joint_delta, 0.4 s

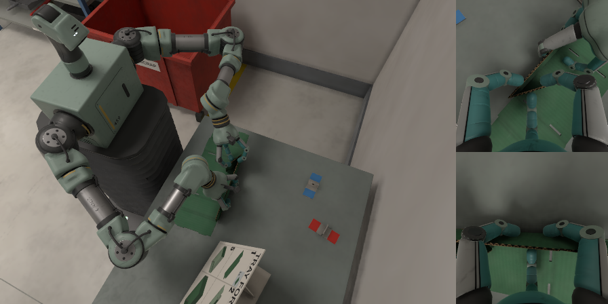R joints 68 35 -72 115 -153 104 -16, 512 -100 860, 32 18 -93, -48 -82 -33, 41, tips 0 -29 132, 25 13 131, -25 14 130. L joints 82 33 -89 121 -146 72 -33, 503 1 910, 43 -47 -77, -39 -87 31, 31, tips 0 23 133, 20 -12 133, -20 -12 133. Torso joints 318. Base. Camera 685 -466 1867, -20 46 -87, 94 33 -4

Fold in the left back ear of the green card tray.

R490501494505480491510501t500500500i500501500m499501502 L501505501504509499499499t500500500i500500500m500501499 B500500500
